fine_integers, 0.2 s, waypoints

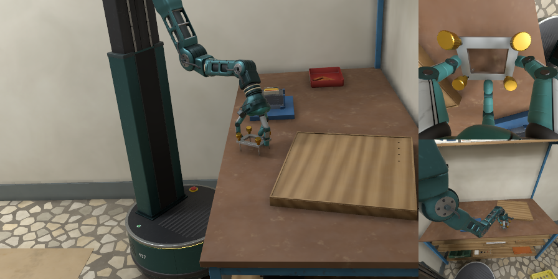R 558 -69 48, 0 0 -100, -89 46 0, 74, tips 0 -62 152, 52 30 153, -13 7 144. Base. Camera 1497 -1322 774, -62 66 -42, 76 65 -10
55818,-6930,4817,-16362,26772,12,7424,0,-6183,15236,5162,2980,15262,-1284,741,14396,0,0,0

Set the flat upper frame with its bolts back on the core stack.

55759,-6487,5156,-16374,26795,-33,6324,0,-3231,14887,1714,881,14461,-2146,1198,14852,-2,-1,-2
